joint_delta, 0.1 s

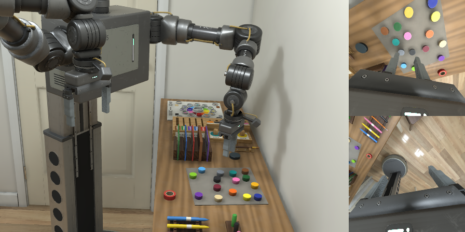R joints 147 54 -122 137 -78 33 167, 361 -349 405, 0 0 -100, 0 -100 0, 110. L joints 90 28 -110 103 -71 -4 -13, 496 205 128, 0 0 -100, 4 -100 0, 40. Torso joints 818. Base. Camera 1106 -1029 833, -53 75 -39, 81 59 5

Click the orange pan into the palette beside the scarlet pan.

R499501500500500499500500 L488421498378513527463500 T501
